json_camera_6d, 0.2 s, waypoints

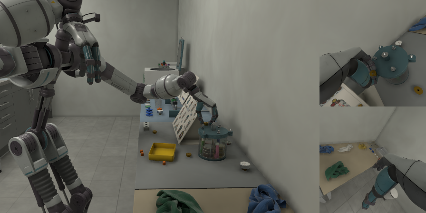R -232 -103 904, -2 97 24, 51 22 -83, 119, tips 21 -14 152, 30 130 154, 6 130 155. L 257 83 1559, -2 97 22, -99 -5 16, 23, tips 22 -38 153, 34 -80 154, 9 -81 154. Base. Camera 1417, 1 -97 -24
{"right": {"position": [-0.232, -0.103, 0.904], "rotation": [0.860, -0.111, 0.497, 0.509, 0.219, -0.832], "gripper": 0.119, "thumb": [0.021, -0.014, 0.152], "index": [0.030, 0.130, 0.154], "middle": [0.006, 0.130, 0.155]}, "left": {"position": [0.257, 0.083, 1.559], "rotation": [-0.165, 0.219, -0.962, -0.986, -0.053, 0.157], "gripper": 0.023, "thumb": [0.022, -0.038, 0.153], "index": [0.034, -0.080, 0.154], "middle": [0.009, -0.081, 0.154]}, "base": [0.000, 0.000, 0.000]}

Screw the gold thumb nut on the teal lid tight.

{"right": {"position": [-0.232, -0.103, 0.904], "rotation": [0.860, -0.112, 0.497, 0.509, 0.219, -0.832], "gripper": 0.119, "thumb": [0.021, -0.014, 0.152], "index": [0.030, 0.130, 0.154], "middle": [0.006, 0.130, 0.155]}, "left": {"position": [0.259, 0.083, 1.557], "rotation": [0.342, 0.222, -0.913, -0.940, 0.070, -0.335], "gripper": 0.020, "thumb": [0.022, -0.039, 0.153], "index": [0.034, -0.078, 0.154], "middle": [0.009, -0.080, 0.154]}, "base": [0.000, 0.000, 0.000]}
